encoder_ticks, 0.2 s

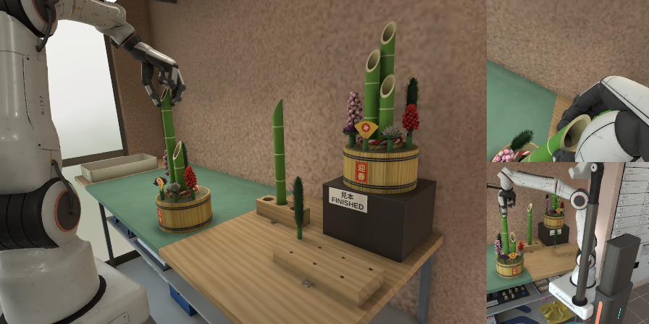R joints -39 6 79 -62 94 38, 566 267 448, 1 0 -100, 91 -42 1, 25, tips 22 45 176, 34 91 178, 8 90 177, -14 61 79, -31 60 72. Torso joints 496. Base. Camera -79 -586 461, 76 61 -23, 61 -79 -7
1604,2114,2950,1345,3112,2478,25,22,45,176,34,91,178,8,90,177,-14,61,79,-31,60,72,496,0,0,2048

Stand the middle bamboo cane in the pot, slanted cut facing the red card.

1607,2115,2961,1354,3105,2481,10,26,84,159,30,69,170,8,71,168,-14,61,79,-31,60,72,496,0,0,2048
